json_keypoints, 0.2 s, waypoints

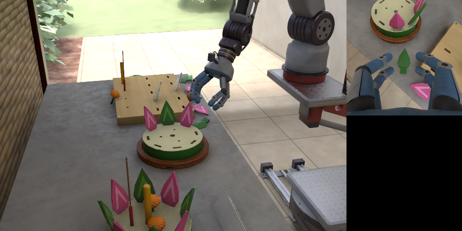R 746 211 901, 52 37 -77, 65 -75 8, 49, tips 18 -33 147, 18 33 147, -18 33 146, -18 -33 147. Base. Camera 1038 1297 1379, -15 -89 -43, -98 18 -2
{"arm": {"points": [683.4, 166.4, 993.3, 723.3, 237.3, 898.5, 768.7, 185.1, 904.0], "thumb": [18.4, -32.6, 146.5], "index": [18.4, 32.8, 146.7], "middle": [-18.4, 33.2, 146.2], "ring": [-18.4, -32.9, 146.9]}, "base": [0.0, 0.0, 0.000]}

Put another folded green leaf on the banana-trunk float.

{"arm": {"points": [682.7, 164.5, 985.7, 722.7, 236.1, 891.4, 764.6, 180.6, 892.7], "index": [18.4, 33.0, 146.7], "middle": [-18.4, 32.8, 147.6], "ring": [-18.4, -33.8, 147.5]}, "base": [0.0, -0.5, 0.000]}
